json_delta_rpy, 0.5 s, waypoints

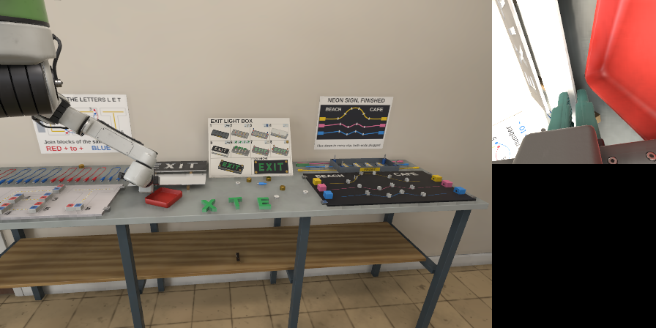R 869 -85 29, 83 0 -56, -56 0 -83, 10. Base. Camera -220 -358 537, 93 -11 -36, -11 -99 2

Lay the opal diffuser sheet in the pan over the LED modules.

{"arm": {"position": {"x": 13.6, "y": -7.5, "z": 109.6}, "rotation": {"roll": -0.3, "pitch": 1.0, "yaw": -0.1}, "grip": 0.00}}
